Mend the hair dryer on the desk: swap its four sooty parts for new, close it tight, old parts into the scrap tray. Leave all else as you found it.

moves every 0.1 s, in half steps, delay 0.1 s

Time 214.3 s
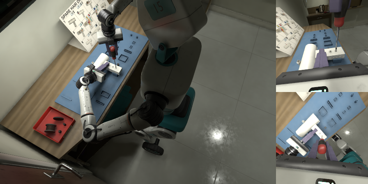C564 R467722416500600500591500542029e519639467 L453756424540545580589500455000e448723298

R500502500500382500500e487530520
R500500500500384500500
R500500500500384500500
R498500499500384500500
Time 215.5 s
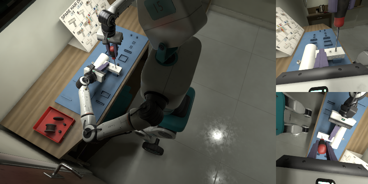C564 R467722416499600500400499505029e512658476 L453756424540545580589500455000e448723298

R500500500500384500500
R502500501500384500500e492520502
R500500500500382500500
R500500500500382500500
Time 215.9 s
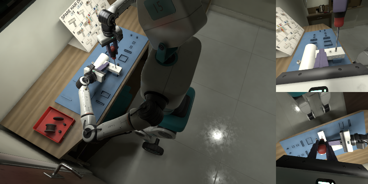C564 R467722416500600499433499426029e511663477 L453756424540545580589500455000e448723298

R500502500501384498500e492520502
R499502502502384501500
R499502502502390501500
R502510501500432500500
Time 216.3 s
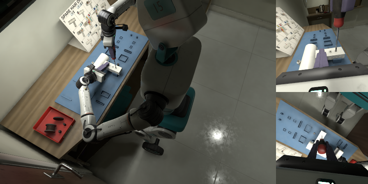C564 R467722416500600500513500401029e509668477 L453756424540545580589500455000e448723298

R500516500500484500500
R500512500500542500500
R500506500500588500500e507482500
R500506500500610500500
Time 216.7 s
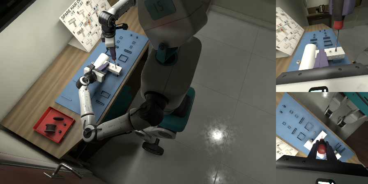C564 R467724416500600500490500401029e509667477 L453756424540545580589500455000e448723298

R498506499500614500500
R498506499498614499500
R497506501498614499500e509480501
R499506502499614502500
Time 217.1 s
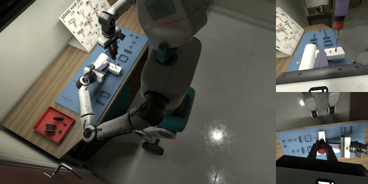C564 R467724416500600500419500442029e510663477 L453756424540545580589500455000e448723298

R500506500499614502500
R497506501500614500500
R497506501500614500500e509476494
R499506502500614500500
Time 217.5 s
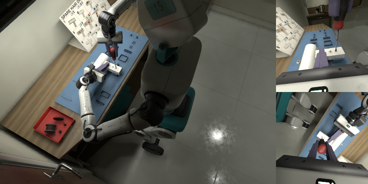C564 R467724416500600500402500522029e512658476 L453756424540545580589500455000e448723298

R499506502500614500500
R499506502500616500500e509474494
R499506502500616500500
R499506502500616500500
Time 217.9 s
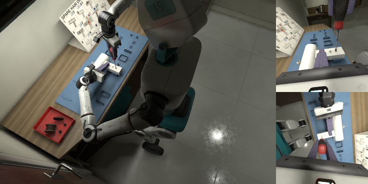C564 R466724416500600500451500587029e514653475 L453756424540545580589500455000e448723298

R499506502500614500500
R499506502500600500500e510474490
R499506502500586500500
R499506502500578500500
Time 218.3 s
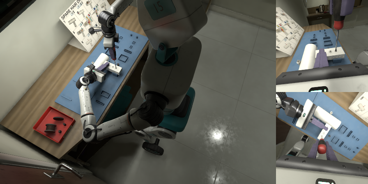C564 R466724416500600500520500598029e516648473 L453756424540545580589500455000e448723298

R499506502500572500500
R499506502500548500500
hold
R500506500501512498500
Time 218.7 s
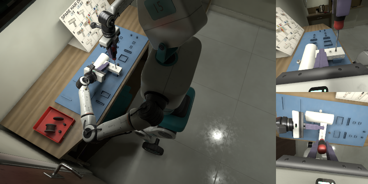C564 R466724416500600500549500587030e516646472 L453756424540545580589500455000e448723298

hold
hold
R501506503500492500500
R501504503500478500500
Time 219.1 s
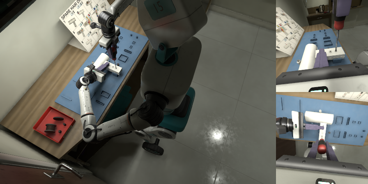C564 R466724416500600500547500588030e516646472 L453756424540545580589500455000e448723298

R501496503500482500500
R499482502501486498500
R499458502501458498500
R496444502500424500500e504496501
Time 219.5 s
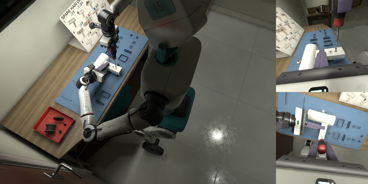C564 R466719417500600501527499596030e516647472 L453756424540545580589500455000e448723298

R483456515500400500500e498508506
R470474526500390500500e489524509
R461490532500386500500e485534512
R459496535500384500500e484534509
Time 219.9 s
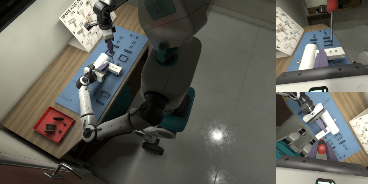C564 R461713421500600500450500586030e514651474 L453756424540545580589500455000e448723298

R456496533500384500500e483530503
R451496530502386501500e478528497
R436498519502386501500e465526481
R421500509502388501500e454522461
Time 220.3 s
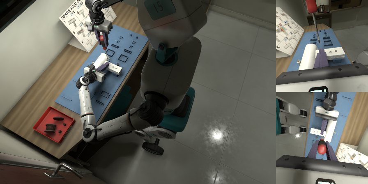C564 R450712428500600500402500518030e509657472 L453756424540545580589500455000e449723298

R414502502502392501500e450520449
R414504502501394503500e450516442
R424510502501392503500
R436520502501388503500
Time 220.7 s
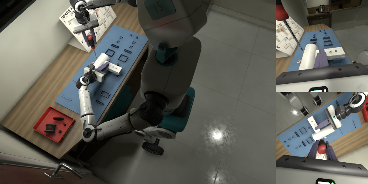C564 R432713428501600499420500441030e498662460 L453756424540545580589500455000e448723298

R458532501501396503500
R483540500502414501500
R494530501502444501500
hold
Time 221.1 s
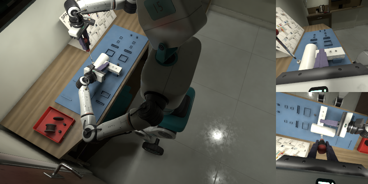C564 R427720428501600500470500405030e494667457 L453756424540545580589500455000e448723298

R500502500
R500500500500500500500
hold
hold
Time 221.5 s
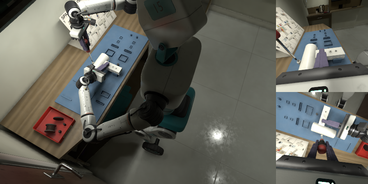C564 R427720428500600500472500404030e494667457 L453756424540545580589500455000e448723298

R502504501499500502500
R502506504
R502506504
R500506500
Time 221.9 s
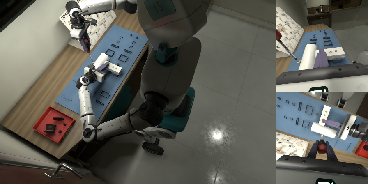C564 R427721429500600499472499404030e495667459 L453756424540545580589500455000e448723298

R500510500
R500516500500508500500
R500512500500548500500
R498508499500592500500
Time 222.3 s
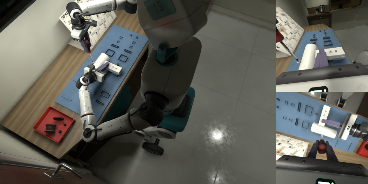C564 R427723429500600500458500409030e495668459 L453756424540545580589500455000e448723298

R496508499500614500500
R497508501500618500500
R497508501500618500500
R497508501500618500500
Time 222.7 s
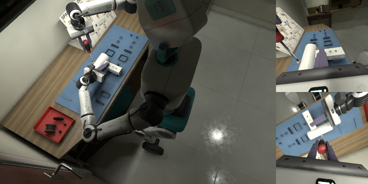C564 R427723429500600500404500473030e495667458 L453756424540545580589500455000e448723298

R497508501500618500500e503490499
R497508501500608500500e503490499
R499508502500568500500e500496500
hold
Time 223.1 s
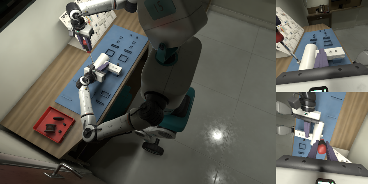C564 R427723429500600500410500544030e495665458 L453756424540545580589500455000e449723298

R499508502
R499508502500502500500
hold
hold
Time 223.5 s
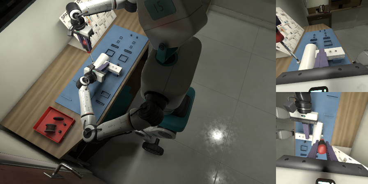C564 R427723429500600500411500546030e495665458 L453756424540545580589500455000e449723298

R499508502501550498500
R499508502501598498500
R499508502501616498500
R499508502501618498500
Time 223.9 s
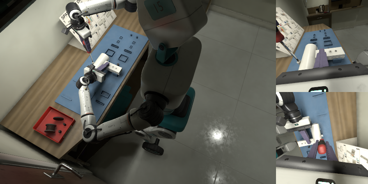C564 R427723429500600500450500587030e495664458 L453756424540545580589500455000e448723299

R499508502501620498500
R501508503501620498500
R501508503500618500500e503490499
R501508503500618500500e504486498
